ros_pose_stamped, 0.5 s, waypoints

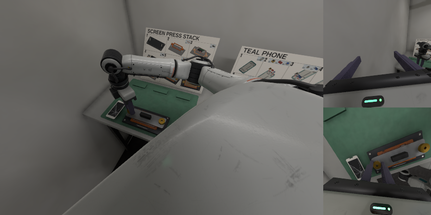R 479 -163 48, 0 0 -100, -100 7 0, 29. L 361 384 427, 91 -41 -11, -41 -91 0, 128. Base. Head -42 52. Camera 125 -51 505, 45 -41 -79, -68 -74 0
right_pose: {position: {x: 0.4790, y: -0.1631, z: 0.0483}, orientation: {x: 0.682, y: -0.731, z: 0.002, w: 0.001}}
right_gripper: {position: 0.0285}
left_pose: {position: {x: 0.3607, y: 0.3844, z: 0.4268}, orientation: {x: 0.729, y: -0.157, z: 0.652, w: 0.139}}
left_gripper: {position: 0.1280}
base: {forward: 0.0000, left: 0.0000, turn_left: 0.000}
head: {pan: -0.741, tilt: 0.914}

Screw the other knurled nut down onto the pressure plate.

right_pose: {position: {x: 0.4785, y: -0.1631, z: 0.0482}, orientation: {x: 0.564, y: -0.826, z: 0.001, w: 0.001}}
right_gripper: {position: 0.0230}
left_pose: {position: {x: 0.3609, y: 0.3845, z: 0.4267}, orientation: {x: 0.729, y: -0.157, z: 0.652, w: 0.139}}
base: {forward: 0.0002, left: -0.0001, turn_left: 0.000}
head: {pan: -0.740, tilt: 0.914}
